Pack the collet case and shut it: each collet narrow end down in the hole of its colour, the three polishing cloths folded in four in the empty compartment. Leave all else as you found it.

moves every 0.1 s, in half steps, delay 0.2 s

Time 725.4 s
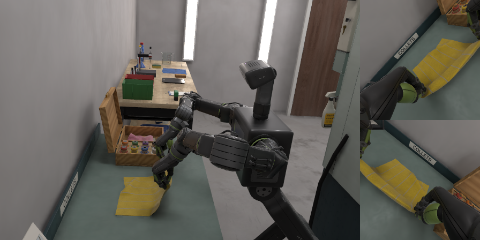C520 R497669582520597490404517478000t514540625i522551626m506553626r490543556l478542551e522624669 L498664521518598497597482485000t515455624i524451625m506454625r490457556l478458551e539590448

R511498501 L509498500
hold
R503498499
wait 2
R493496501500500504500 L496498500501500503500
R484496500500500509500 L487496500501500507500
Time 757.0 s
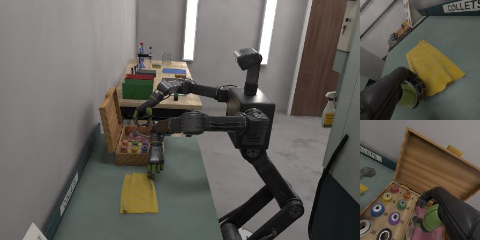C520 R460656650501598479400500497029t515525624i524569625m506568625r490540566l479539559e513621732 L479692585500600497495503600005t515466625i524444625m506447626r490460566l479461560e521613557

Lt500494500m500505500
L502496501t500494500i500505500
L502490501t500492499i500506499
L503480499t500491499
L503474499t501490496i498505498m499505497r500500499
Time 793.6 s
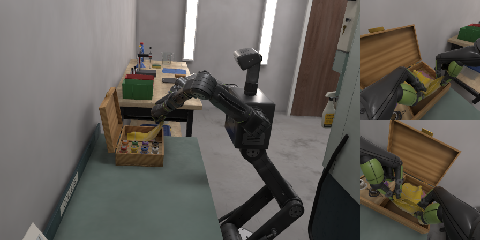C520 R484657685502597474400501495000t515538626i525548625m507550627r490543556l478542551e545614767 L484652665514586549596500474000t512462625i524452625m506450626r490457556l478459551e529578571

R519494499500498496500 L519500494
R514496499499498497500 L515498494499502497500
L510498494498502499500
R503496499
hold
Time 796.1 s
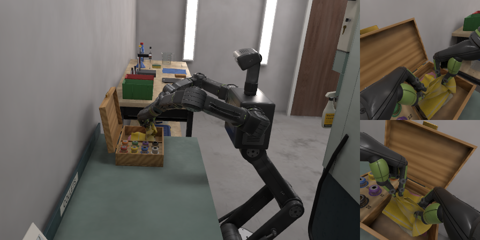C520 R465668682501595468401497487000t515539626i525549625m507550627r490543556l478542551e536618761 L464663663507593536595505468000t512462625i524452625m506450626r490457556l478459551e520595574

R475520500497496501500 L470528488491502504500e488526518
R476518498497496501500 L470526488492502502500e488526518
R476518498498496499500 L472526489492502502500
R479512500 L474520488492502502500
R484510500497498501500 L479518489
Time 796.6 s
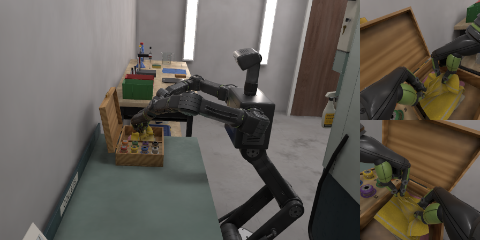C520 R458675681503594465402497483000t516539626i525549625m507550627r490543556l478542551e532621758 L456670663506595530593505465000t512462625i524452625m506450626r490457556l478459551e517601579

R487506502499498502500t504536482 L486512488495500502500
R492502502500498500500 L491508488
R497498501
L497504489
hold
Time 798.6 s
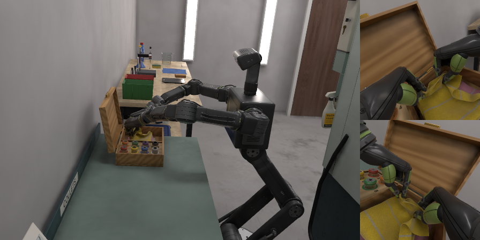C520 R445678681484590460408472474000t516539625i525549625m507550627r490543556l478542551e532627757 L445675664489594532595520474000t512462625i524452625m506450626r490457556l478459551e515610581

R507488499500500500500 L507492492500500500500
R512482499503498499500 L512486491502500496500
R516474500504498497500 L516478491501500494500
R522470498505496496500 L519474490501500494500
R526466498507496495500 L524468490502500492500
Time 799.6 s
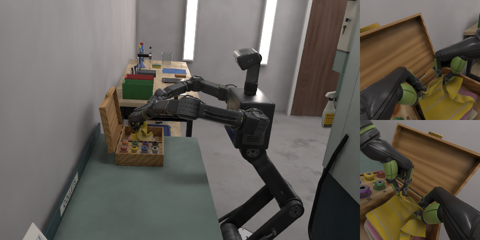C520 R453669682491594467407479468000t516539625i525549625m507550627r490543556l478542551e535620760 L453664663497593537596513475000t512462625i524452625m506450626r490457556l478459551e517602575

R536468501507496495500 L538468493504498493500
R536468501507496495500 L540470494506496494500
R537470499507494495500 L540472494506496494500
R538472500507494495500 L540474494504498493500
R541476500507496495500 L543478496504498493500
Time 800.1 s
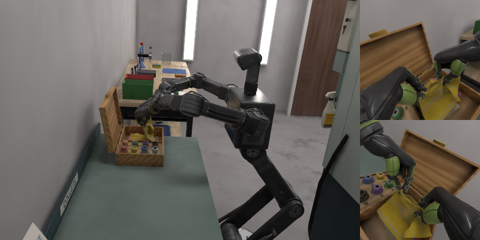C520 R462661682496596473408486463000t516539625i525549625m507550627r490543556l478542551e538616762 L463656663502591541597508478000t512462625i524452625m506450626r490457556l478459551e520597570

R543480501507496495500 L545484497506498494500
R545484501506494497500 L545488497506498494500e510486485
R545488501508494498500 L547492498506498494500
R543492501506496497500 L547496498505500496500
R541494500506496497500e512490507 L543498496503500495500
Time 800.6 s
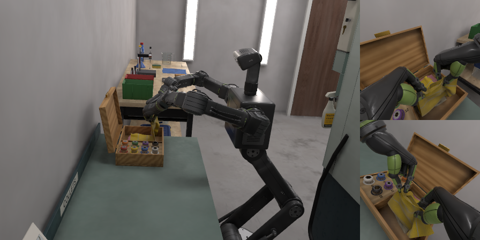C520 R473657683501598479409492459000t516539625i525549625m507550627r490543556l478542551e542614765 L474652664506589546598504480000t512462625i524452625m506450626r490457556l478459551e523594566

R537494499 L536500497503500495500
R530496500504498497500 L531500497
R523496499504498497500 L524500497501500498500
R517496498 L518498496501500498500
R510496499503498499500 L512498495
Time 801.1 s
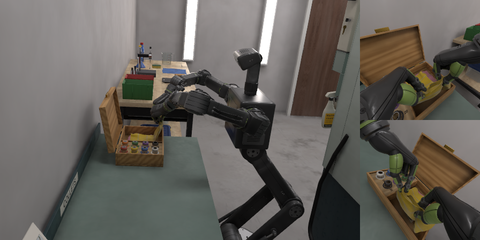C520 R483656683504599483410496456000t516539625i525549625m507550627r490543556l478542551e545613767 L484652664509587549598501480000t512462625i524452625m506450626r490457556l478459551e524593563

hold
hold
hold
hold
R499498497503500504500 L500500496
R496500495508502507500 L494502494502502501500
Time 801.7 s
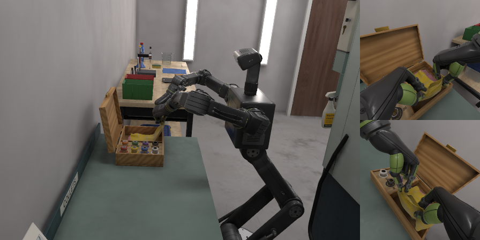C520 R484656683504599485410497456000t516539625i525549625m507550627r490543556l478542551e545613767 L485652664509587549598500480000t512462625i524452625m506450626r490457556l478459551e524593563

R491500495513506509500 L489506494501504503500
R488500493515506510500 L488506493501504503500
R489502492517506511500 L488508493499504502500
R488504493518506512500 L486508492499504502500
R487506495515506510500 L483510493500506504500
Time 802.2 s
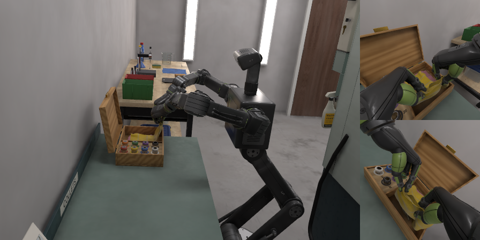C520 R482657683498600493409495458000t516539625i525549625m507550627r490543556l478542551e542612765 L483653664509586550598502478000t512462625i524452625m506450626r490457556l478459551e523595562

R485510494510506510500 L481514494500506504500
R485514494509504509500 L482516495498504504500
R487514495510502507500 L483516493498502504500
R488510496508502507500 L487514495500502504500
R490508497504502505500 L489510494
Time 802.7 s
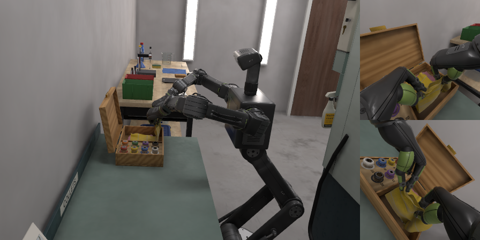C520 R477660682488599506408491462000t516539625i525549625m507550627r490543556l478542551e535611759 L477657664509587549596505474000t512462625i524452625m506450626r490457556l478459551e522599563

L497504494499502502500
R501500498
hold
hold
hold
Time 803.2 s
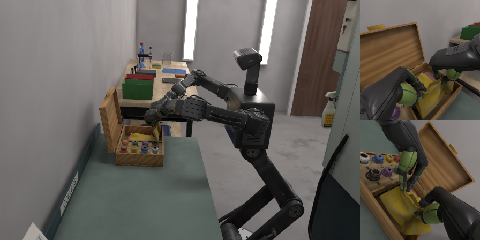C520 R475662682485599509408490463000t516539625i525549625m507550626r490543556l478542551e534611758 L475659663508587549596506472000t512462625i524452625m506450626r490457556l478459551e521600563

R496502498501502498500 L496504495499500497500
R489506499502502496500 L488508496499502497500
R483510498501502494500 L482514495498504495500
R480514496500502491500 L479516493499504493500e494502515
R477516497501502489500 L476518494499504493500
R477518497503502490500e481496481 L473518495498506492500
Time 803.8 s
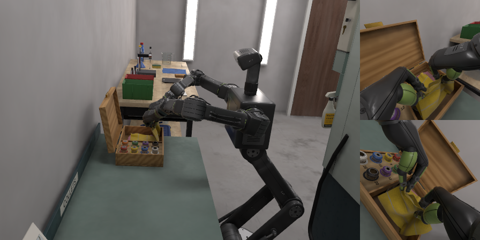C520 R472664682489599510407493465000t516539625i525549625m507550627r490543556l478542551e531612756 L472661663512587548596503471000t512462625i524452625m506450626r490457556l478459551e520601565

R475520496503504490500 L473520495497506489500
R474520497501506489500 L474522493497506489500
R474520497501506489500 L474522493496506491500
R475520496500504491500 L473522495496506491500
R475522496500504491500 L475520496498506492500
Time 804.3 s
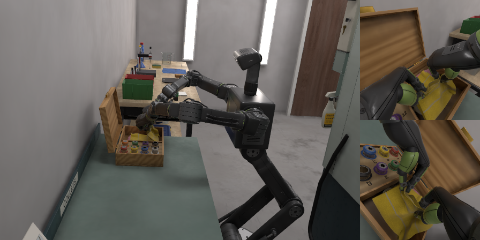C520 R466669682498599512405502468000t516539625i525549625m507550627r490543556l478542551e527612752 L465666663521586546594495466000t512462624i524452625m506450626r490457556l478459551e518606568

R476522498500504491500 L475520496498504492500
R479518498500502491500 L478518495497504494500
R481514497502502492500 L482516495497504494500
R488510498501502494500 L488510493
R492506498 L492506493499502497500
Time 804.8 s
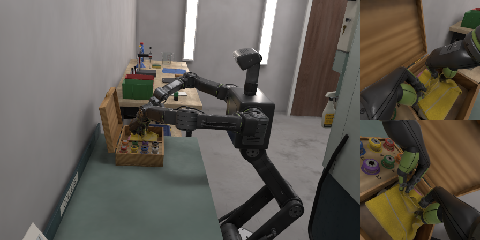C520 R459675681508599512405511471000t516539625i525549625m507550627r490543556l478542551e522614746 L458672663530585542592486462000t512461624i524452625m506450626r490457556l478459551e515616574

R496502498 L497502496
L502500496
hold
hold
R493498501496500503500 L499500493
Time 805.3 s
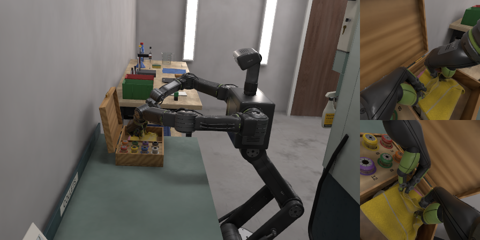C520 R457677681510599512405514472000t516539625i525549625m507550627r490543556l478542551e520615744 L456674663533585541591484461000t512461624i524452625m506450626r490457556l478459551e514619577

R486500501493500505500 L498500492
R483500502492500507500 L497502494
R483500502490500506500 L497502494
R489498503
hold
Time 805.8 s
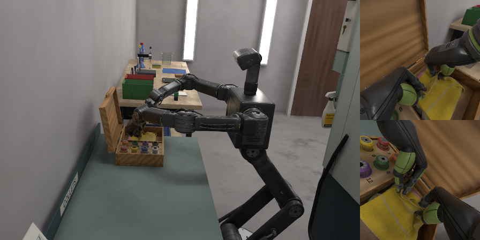C520 R453678681507600506404508472000t516539625i525549625m507550627r490543556l478542551e521616745 L455675662533585541591484461000t512461624i524452625m506450626r490457556l478459551e514620577

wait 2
Rt502529486i494488494m498487491r500500501l500500501 Lt506473487i496512494m499513491r500500501l500500501
Rt500509495i499504500m500503497r500499504l500500503 Lt504492496i500494501m500497497r500502504l500500503
Rt499488499i501516500m500514498r500498509l501498506 Lt503511500i500482501m500484499r500501506l501502507
Rt499483500i501513499m499519500r500498505l500498504 Lt502517501i499480501m500481500r500502508l501502504
Rt498480501i500517499m499519501l500499502 Lt501520501i499485499m500483500l500501503
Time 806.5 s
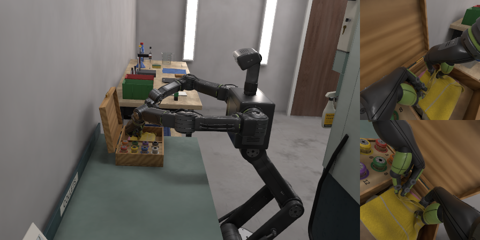C520 R452678681506600506404508472000t516540625i522553626m507551626r490542557l478542552e521617745 L455675662533585541591484461000t513460624i526451625m507448626r490458557l478459552e514620578

Rt499490501i499509500m500509501r500500502l500500502 L504498497t500510500i498491499m500493500r500502503l500500502
Rt500497500 Lt500502500i499496500r500500502
Li499499500m500501500
Ri500499500r500500502l500500501 L503498499l500500501
hold
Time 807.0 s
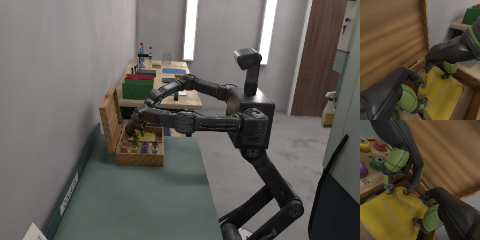C520 R452678681506600506404508472034t515523625i523571625m506571626r490541564l478540558e521617745 L455675662533585541591484461034t515478624i524429625m506429625r490460566l478460558e514620577

R499496497 L501496498
Rl501499501 L499496497
R496496498 L496496498
R494494499 L496494498
R494494499 L495494497
R496494500 L495494497
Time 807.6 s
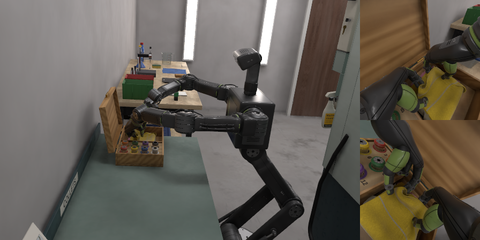C520 R451678681506600506404508472033t515523624i523570625m507571626r490541566l479539560e521616745 L454675662533585541590484461032t515477625i523430625m506429625r490460566l478460559e514620578

R495494502 L496494498
R493492501 L496492500
L496494498
R499494497 L498496499
R499496497 L499496497
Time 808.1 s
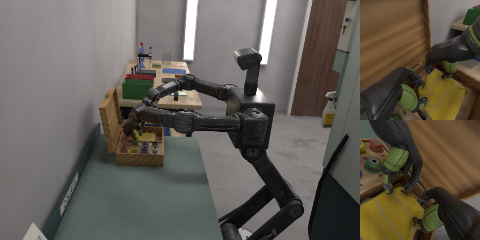C520 R449677682506600506404508472033t515523624i523570625m507571626r490541566l479539560e520616744 L451674662533585541590484461032t515477625i523430625m506429625r490460566l478460559e514621580

hold
R503498499
L504498497
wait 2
R502498496
R501498494 L504496493
hold
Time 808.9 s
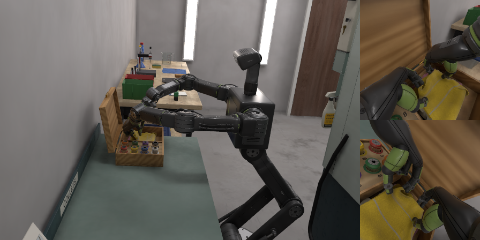C520 R449677682506600506404508472033t515523624i523570625m507571626r490541566l479539560e520616744 L451674662533585541590484461032t515477625i523430625m506429625r490460566l478460559e514621580

hold
L503498499
hold
R503498499499500502500
R498496499495500504500 L499496497499496506500
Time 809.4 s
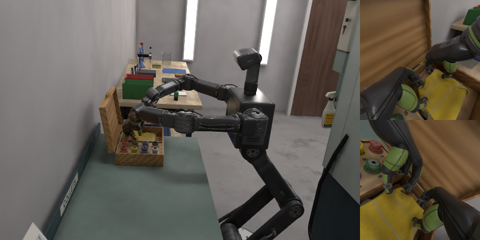C520 R448677681506600506404508472033t515523624i523570625m507571626r490541566l479539560e520616743 L451673661533585541591484461032t515477625i523430625m506429625r490460566l478460559e514621580

R493494501491500509500 L493494496498494512500
R488492501488500509500 L491492495499492518500
R488492501487500511500 L493492496498490520500
R489486503487500511500 L493486496498490520500
R491480504488500509500 L493482496499492518500
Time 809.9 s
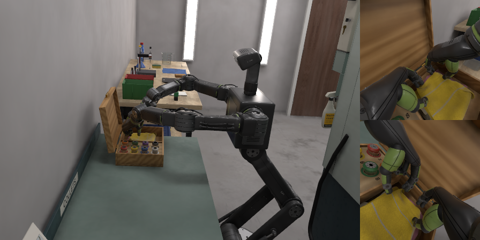C520 R446676681500600498404500471033t515523624i523570625m507571626r490541566l479539560e522618746 L449673661522588542594493465032t515477625i523430625m506429625r490460566l478460559e515617577

R493474505488500509500 L494478494500494516500
R497468505491500509500 L497474494500494513500
R501464507493502505500 L502470492499494511500e506464497
R503462506494502503500 L507468492500496509500e506466497
R505464507496500503500 L508470493
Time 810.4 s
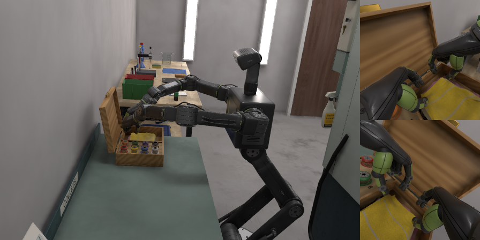C520 R443670683492599488405489472033t515523624i523570625m507571626r490541566l479539560e525618750 L446668660506591542596507472032t515477625i523430625m506429625r490460566l478460559e516608575

R506470506 L509476496
R506482501 L506486497
hold
hold
hold
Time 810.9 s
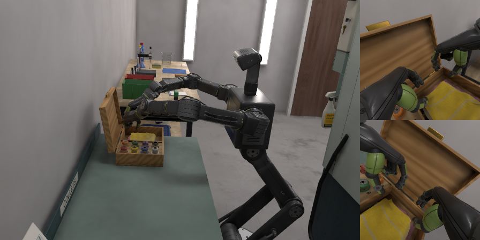C520 R444663684490599486405487473033t515523624i523570625m507571626r490541566l479539560e527617752 L447663659503591542596509473032t515477625i523430625m506429625r490460566l478460559e517605573

R506480494501502503500t500498500i500503500m500503500 L510490485497498501500t500506500i500494500m500494500
R508460489502504505500e501478498 L517482473495498502500t500514500i500486500m500486500
R512448486502506505500t500498500 L521476461494496503500
R514446483503506504500 L525476459494496503500
R510440481502506505500 L525474454492494502500m500498500
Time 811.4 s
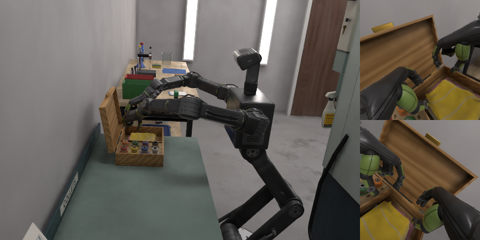C520 R445656683487598487404484475037t515521624i523573625m507574626r490541566l479539560e527613752 L449660654501592539596510475055t515488625i523418625m506418625r490460566l478460559e519600569

R510434478503506506500 L528474449492494502500
R509428475503508506500 L530474444492494502500
R506422472502508508500 L534476437490494501500
R502416467502508508500 L537476427488494501500e537470452
R498410465503508506500 L540478422488496501500e544472449
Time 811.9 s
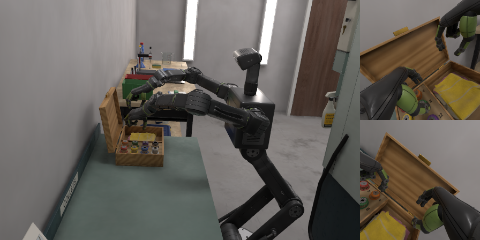C520 R446638677481598490404479481038t515521624i523573625m507574626r490541566l479539560e526605748 L456654639496595531597510480060t515491624i523416625m506416625r490460566l478460559e527591558

R492408459503508506500 L543482416490496501500e548478444
R487410457503508506500 L544486410488494501500
R480416457503508506500 L545486408488494501500
R472424460503508506500 L545490408489496499500
R465442463503508506500 L542494414489496499500
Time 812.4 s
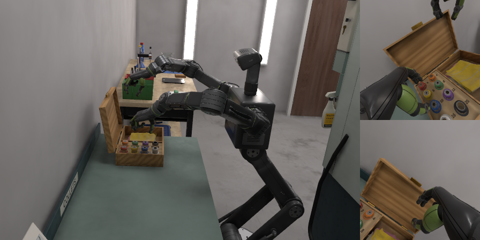C520 R442615667474596495404474488038t515521624i523573625m507574626r490541566l479539560e521593735 L467649615493598521598510484060t515491624i523416625m506416625r490460566l478460559e541586542

R461460467503508504500 L538496421489496499500e550522445
R457478474 L535496428491496500500e547526451
R453492481500504500500 L530496437494498499500
R450506487 L526496444494498499500
R449512488498502499500 L524500447494498499500e535526469
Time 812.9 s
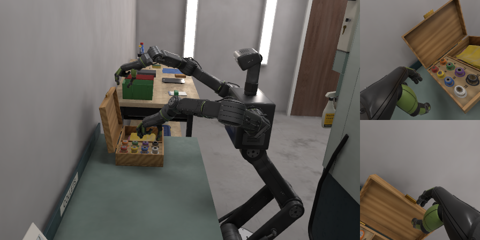C520 R430606658473596498404473493038t515521624i523573625m507574626r490541566l479539560e516588717 L476648593493599513599509486060t515491624i523416625m506416625r490460566l478460559e555591527

R453518490499502497500 L522500455496498500500e532534470
R457518491 L519498460496498498500e529528475
R462520495500502500500 L519498465496498498500
R468516496 L515498472496498500500
R482510499 L510498485
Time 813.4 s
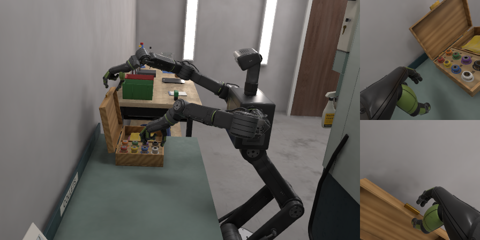C520 R417611655475597499403475495038t515521624i523573625m507574626r490541566l479539560e512592703 L481648580494599509599507488060t515491624i523416625m506416625r490460566l478460559e565598519

hold
hold
hold
hold
hold
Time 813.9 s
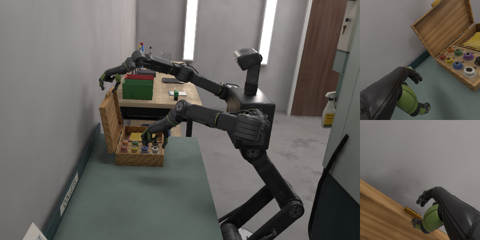C520 R415612655474597499403474495038t515521624i523573625m507574626r490541566l479539560e512593700 L482649578494599508599507488060t515491624i523416625m506416625r490460566l478460559e566599518

R503498504 L501498503
R503498506 L500498504
hold
hold
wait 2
R505508498
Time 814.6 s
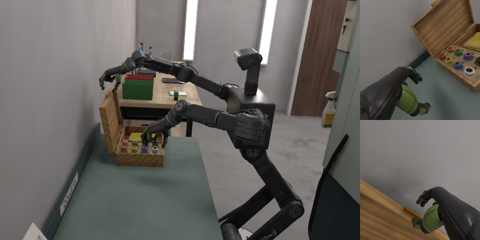C520 R415612656474597499403474495038t515521624i523573625m507574626r490541566l479539560e512593700 L482649578494599508599507488060t515491624i523416625m506416625r490460566l478460559e566599519

R509520496
R510526499
R511524501
R509518505
R510514503
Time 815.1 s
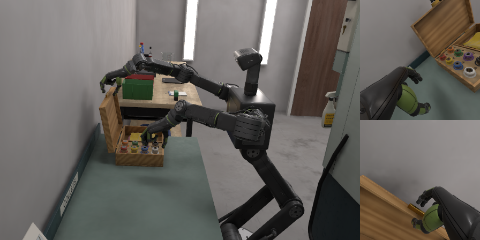C520 R416617654474597499404474495038t515521624i523573625m507574626r490541566l479539560e511595704 L482649578494599508599507488060t515491624i523416625m506416625r490460566l478460559e566599519

R508506502501500498500
R510500503500500496500
R515494501499500493500
R523490503500500491500
R528488504501500489500m500499500
